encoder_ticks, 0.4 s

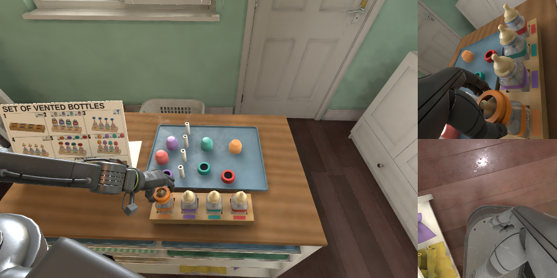R joints 1 27 -73 35 -26 11 -129, 181 -242 505, 47 68 -56, -40 -40 -83, 81, tips 13 -10 103, 18 89 104, 3 90 105, -11 90 102, -24 88 86. L joints 71 86 -118 129 21 -27 51, 345 278 883, 0 0 -100, -87 50 0, 47, tips 14 -9 105, 20 -69 106, 5 -69 105, -9 -36 47, -18 -35 43. Torso joints 800. Base. Head 22 48. Camera 124 30 1469, 62 25 -74, 38 -93 0
2054,2350,1223,2442,1748,2178,581,81,13,-10,103,18,89,104,3,90,105,-11,90,102,-24,88,86,2859,3025,707,3521,2288,1745,2632,47,14,-9,105,20,-69,106,5,-69,105,-9,-36,47,-18,-35,43,800,0,0,2048,2299,2594

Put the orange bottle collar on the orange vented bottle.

2054,2350,1223,2442,1748,2178,581,81,13,-10,103,18,89,104,3,90,105,-11,90,102,-24,88,86,2843,3013,707,3507,2253,1752,2663,32,15,-34,100,19,-57,104,5,-54,102,-9,-36,47,-18,-35,43,800,0,0,2048,2301,2594
